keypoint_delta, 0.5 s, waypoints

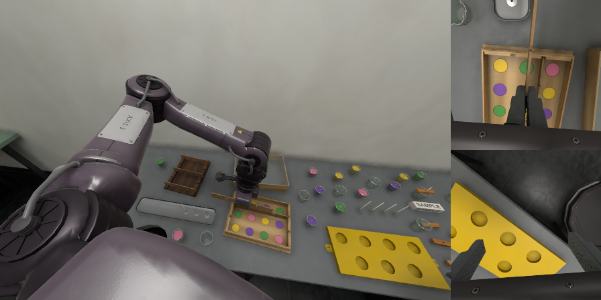R 563 550 17, 0 100 0, -80 0 -59, 110. L 60 578 280, -5 100 1, 26 0 97, 2. Base. Head 32 46. Camera 1565, 0 73 69, 100 0 0

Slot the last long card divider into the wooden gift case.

R500500500 L569539455499501495502501504 B500500500
